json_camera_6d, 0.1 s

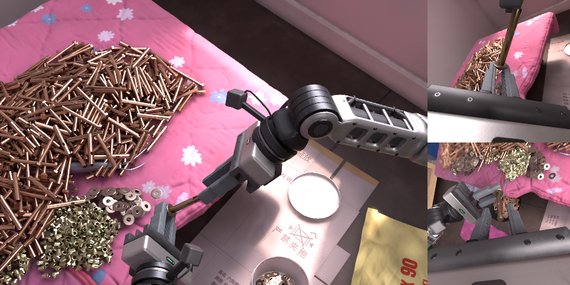R -6 73 813, -70 55 45, 15 -49 86, 30. L -81 118 853, 3 -64 77, 58 64 51, 12. Camera 972, 3 -56 -83
{"right": {"position": [-0.006, 0.073, 0.813], "rotation": [-0.694, -0.671, -0.262, 0.154, -0.494, 0.856], "gripper": 0.030}, "left": {"position": [-0.081, 0.118, 0.853], "rotation": [0.814, -0.430, -0.392, 0.581, 0.638, 0.506], "gripper": 0.012}}

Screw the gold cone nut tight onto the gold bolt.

{"right": {"position": [-0.008, 0.072, 0.819], "rotation": [-0.701, -0.547, -0.457, 0.051, -0.678, 0.733], "gripper": 0.030}, "left": {"position": [-0.083, 0.104, 0.854], "rotation": [0.896, -0.286, -0.338, 0.441, 0.659, 0.610], "gripper": 0.000}}
